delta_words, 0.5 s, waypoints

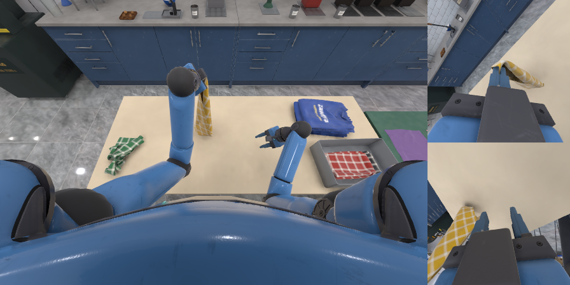R 255 683 370, -44 87 24, 41 43 -80, 50. L -59 391 500, 12 58 80, 53 65 -55, 3. Base. Head 0 62. Camera 863, 0 88 47, 100 0 0

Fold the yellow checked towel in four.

R left 5 up 2 away 4 tipnear 1 cw 2 tipleft 4 L right 42 up 47 near 17 tipaway 10 cw 14 tipleft 10 open 1 B500500500
